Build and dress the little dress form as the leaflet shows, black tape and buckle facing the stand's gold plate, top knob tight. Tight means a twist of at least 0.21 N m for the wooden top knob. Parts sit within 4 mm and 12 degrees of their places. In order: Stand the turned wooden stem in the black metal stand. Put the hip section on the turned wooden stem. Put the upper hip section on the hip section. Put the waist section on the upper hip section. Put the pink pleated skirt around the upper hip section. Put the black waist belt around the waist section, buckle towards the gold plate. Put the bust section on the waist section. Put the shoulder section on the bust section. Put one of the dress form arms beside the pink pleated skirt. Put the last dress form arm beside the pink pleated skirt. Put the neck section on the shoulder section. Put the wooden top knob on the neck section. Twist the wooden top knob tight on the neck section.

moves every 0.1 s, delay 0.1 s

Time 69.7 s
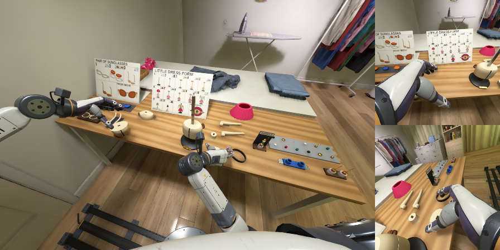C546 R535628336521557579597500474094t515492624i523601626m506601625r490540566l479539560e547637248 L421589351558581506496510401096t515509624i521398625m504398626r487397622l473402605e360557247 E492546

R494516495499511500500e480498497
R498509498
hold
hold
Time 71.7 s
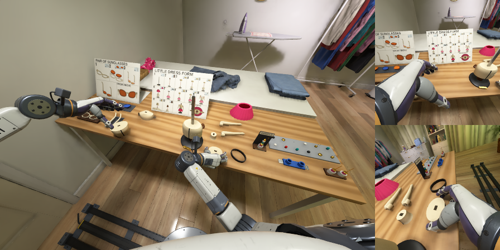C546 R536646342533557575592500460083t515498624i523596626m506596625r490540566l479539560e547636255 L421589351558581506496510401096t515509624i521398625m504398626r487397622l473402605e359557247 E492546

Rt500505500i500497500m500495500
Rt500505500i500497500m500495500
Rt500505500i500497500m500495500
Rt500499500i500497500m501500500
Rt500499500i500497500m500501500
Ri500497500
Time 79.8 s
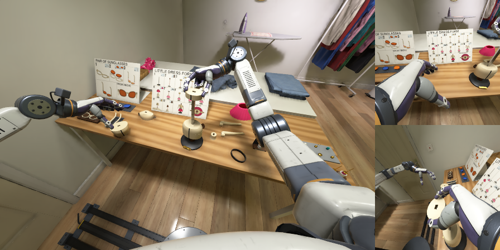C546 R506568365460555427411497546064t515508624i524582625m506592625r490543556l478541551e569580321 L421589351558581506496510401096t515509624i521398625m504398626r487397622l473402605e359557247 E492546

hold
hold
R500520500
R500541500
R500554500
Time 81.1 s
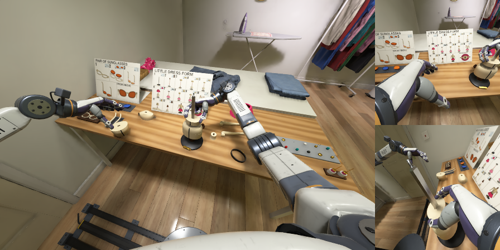C546 R506606365460555427411497546064t515508624i524582625m506592625r490543556l478541551e569596314 L421589351558581506496510401096t515509624i521398625m504398626r487397622l473402605e359557247 E492546

R500504500
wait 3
Rt501514499i498495500m501489499
Rt500499500i500501500m500499500
Rt500498500i500502500m500502500
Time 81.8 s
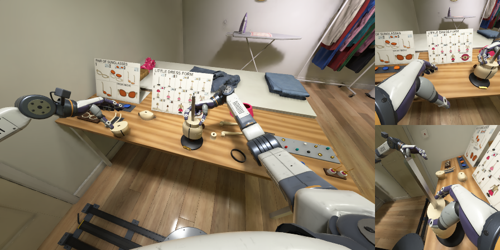C546 R506609365460555427411497546064t515508624i524582626m506592625r490543556l478541551e568597313 L421589351559581506496510401096t515509624i521398625m504398626r487397622l473402605e360557247 E492546

Rt500496500i500504500m500503500
Rt500489500i500514500m500509500r500499502l500499501
Rt500485500i499520499m500514500r500497503l501497503
Rt500490500i499518498m500510500r500498506l501498505
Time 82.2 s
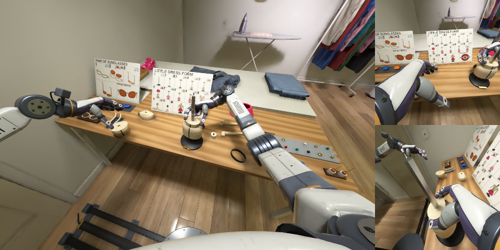C546 R506609365460555427411497546076t515502624i524588626m506598625r490543556l478541551e568597313 L421589351558581506496510401096t515509624i521398625m504398626r487397622l473402605e359557247 E492546

Ri500506499m500501500r500499504
R502494504i500498501m500494500
R506484511t500501500r500500502l500500502
R510473519
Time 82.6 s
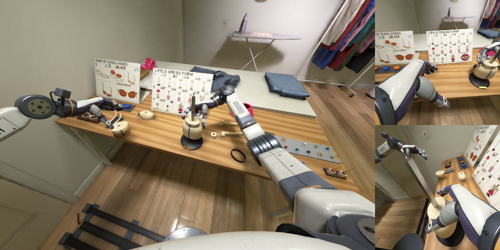C546 R506609365460555427411497546096t515492624i524603625m506604625r490541561l478539556e568596314 L421589351558581506496510401096t515509624i521398625m504398626r487397622l473402605e359557247 E492546

R513465524i500499500r500500502
R521467526500503500500t500511500i500489500m500489500r500500503l501500502
R532480525502510501500t500512500m500488500
R540495522503516501500t500511500i500491500m500489500
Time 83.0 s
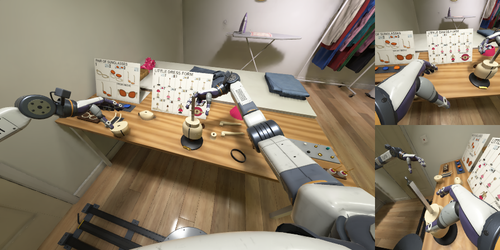C546 R512596374459555427412497548087t515496625i523597626m506598626r490540564l478539558e566584320 L421589351558581506496510401096t515509624i521398625m504398626r487397622l473402605e360557247 E492546

R541503517504519501500t500510500i500490500m500488500l500500501e537514485
R536506514504520501500t500512500i500490500m500488500
R533508511505520500500t500511500i500491500m500488500
R530508511505520500500t500510500i500489500m500488500
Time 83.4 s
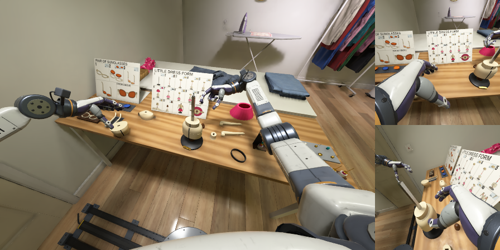C546 R526596383442558442426493567056t515511625i523583626m506582626r490540566l479539560e579586316 L421589351558581506496510401096t515509624i521398625m504398626r487397622l473402605e359557247 E492546

R529508510504520500500t500509500i500487500m500489500
R527508509504520500500t500508500i500493500m500494500
R526508508504520500500t500503500i500495500m500497500
R524507507505519500500i500497499
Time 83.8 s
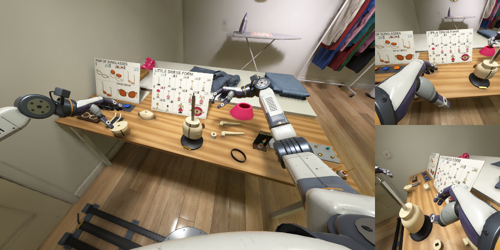C546 R538599388429561465448488585031t515523625i523570626m506568626r490540566l479539560e590594307 L421589351559581506496510401096t515509624i521398625m504398626r487397622l473402605e359557247 E492546

R523507507504519499500t501505499i500495499m500496499r500500499l500500499
R522507507504519498500t500502500i500499500m500500499r500500501l501500500
R521507507504520498500i500501500m500501500
R520506507504520498500r500500501
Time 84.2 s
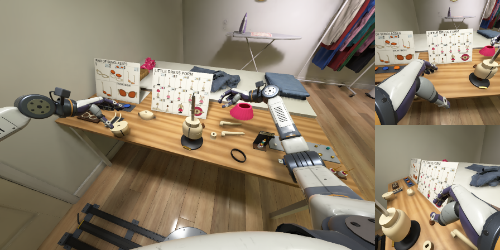C546 R547602392424563488472484595024t515527624i523566625m506566625r490540566l479539559e598600297 L421589351559581506496510401096t515509624i521398625m504398626r487397622l473402605e359557247 E492546

R520506506504520498500
R519506506504520498500
R519507506503519497500
R518506507503519497500
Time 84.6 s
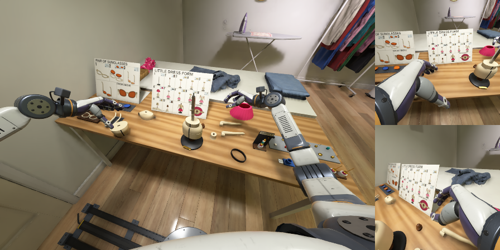C546 R555605395426566514499478598026t515526625i523567625m506568625r490540566l479539560e603604288 L421589351559581506496510401096t515509624i521398625m504398626r487397622l473402605e359557247 E492546

R518505507503520497500
R517505507503520497500
R517505507503519496500
R517505507503519496500
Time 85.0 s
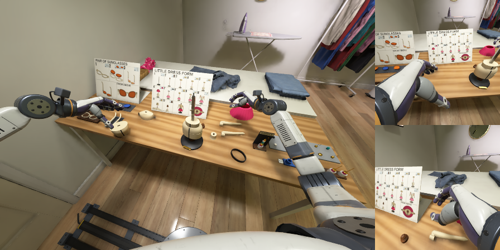C546 R563607399435568536524474593026t515526625i523567625m506568625r490540566l479539560e605607282 L421589351559581506496510401096t515509624i521398625m504398626r487397622l473402605e359557247 E492546

R518506507502520496500
R518506508502520496500
R519506508501520495500
R519506509501520495500
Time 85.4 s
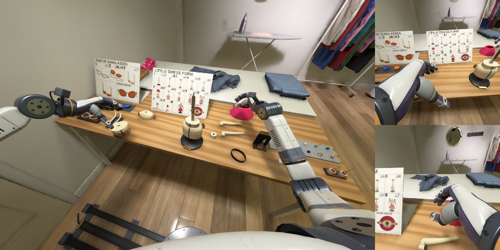C546 R571609403451569553547469583026t515526625i523567625m506568625r490540566l479539560e599613280 L421589351558581506496510401096t515509624i521398625m504398626r487397622l473402605e359557247 E492546

R519506509501520495500
R520507510500520495500
R521507511500520495500
R522507511500520496500
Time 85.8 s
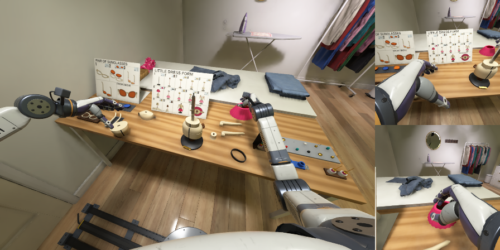C546 R580611407472571565565464567026t515526625i523567625m506568625r490540566l479539560e588619283 L421589351558581506496510401096t515509624i521398625m504398626r487397622l473402605e359557247 E492546

R523508512499521496500e474500516
R525509513499521495500
R527509514498520495500
R529511515498520495500
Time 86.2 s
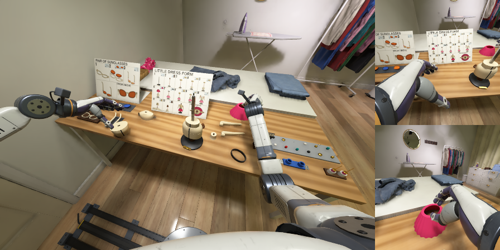C546 R591614412496572570579460546026t515526625i523567625m506568625r490540566l479539560e578619288 L421589351558581506496510401096t515509624i521398625m504398626r487397622l473402605e359557247 E492546

R531513517498520496500
R530517518498518496500
R527520519498514497500
R519518514499509497500
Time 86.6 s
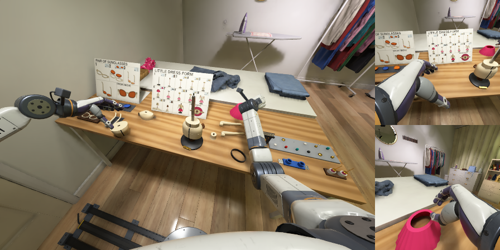C546 R604619418518573566586456525026t515526625i523567625m506568625r490540566l479539560e571614298 L421589351558581506496510401096t515509624i521398625m504398626r487397622l473402605e359557247 E492546

R509510507499505499500
hold
hold
hold
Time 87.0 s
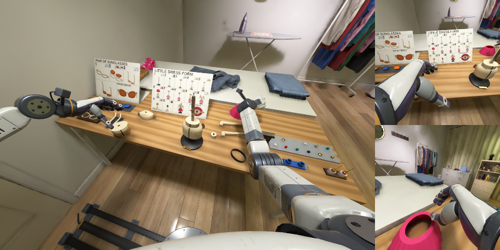C546 R609624422525573564587455518026t515526625i523567625m506568625r490540566l479539560e570609303 L421589351558581506496510401096t515509624i521398625m504398626r487397622l473402605e359557247 E492546

hold
hold
hold
R502511508
R504522516500501499500
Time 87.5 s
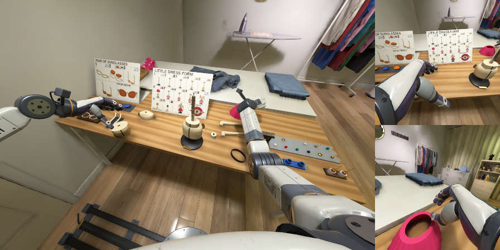C546 R609624422525573563587455518026t515526625i523567625m506568625r490540566l479539560e570609304 L421589351558581506496510401096t515509624i521398625m504398626r487397622l473402605e359557247 E492546

R505526519
R504523515
R504519508
R504514504
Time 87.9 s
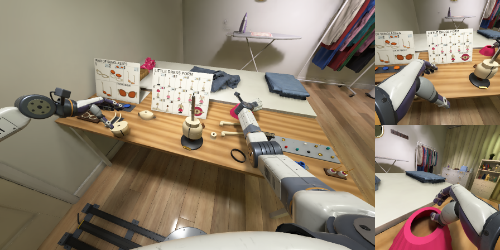C546 R611634428526573563587454517026t515526625i523567625m506568625r490540566l479539560e568601311 L421589351558581506496510401096t515509624i521398625m504398626r487397622l473402605e359557247 E492546

R503508501
R501503501
hold
Rt499507500i500496500m500495500
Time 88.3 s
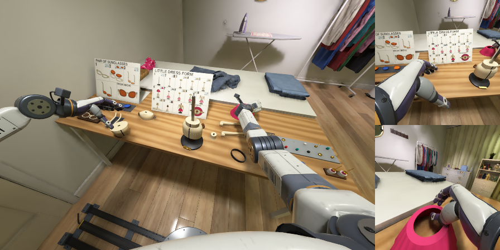C546 R612637429526573563587454517026t515526625i523567625m506568625r490540566l479539560e568596314 L421589351559581506496510401096t515509624i521398625m504398626r487397622l473402605e360557247 E492546

hold
Rt500506500i500495500m500495500
R500501499501500500500t500506500i500495500m500495500
Rt500506500i500495500m500495500
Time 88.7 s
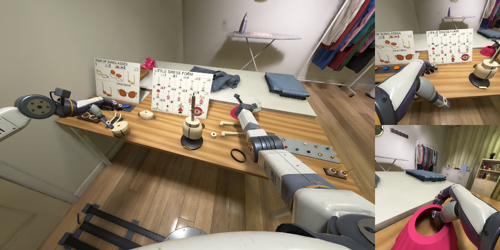C546 R612637429526573563587454517014t515533625i523562625m506562625r490540566l479539560e568596314 L421589351558581506496510401096t515509624i521398625m504398626r487397622l473402605e359557247 E492546

Rt500506500i500495500m500495500
R500499501t500506500i500495500m500494500
Rt500505500i500495500m500494500
Rt500504499i500495500m500499499
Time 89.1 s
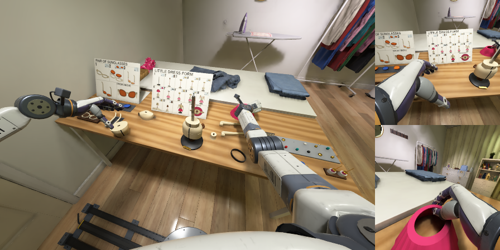C546 R612637429526573564587454517001t515540625i524556626m506556626r490540566l479539560e568597313 L421589351558581506496510401096t515509624i521398625m504398626r487397622l473402605e359557247 E492546

Rt500503499i500497500m500498499
Rt500507498i500499499m500495498r500500499l500500499
Rt501511496i499497498m500493497r500500497l500500498
Rt501513495i499496498m499492496l500500497
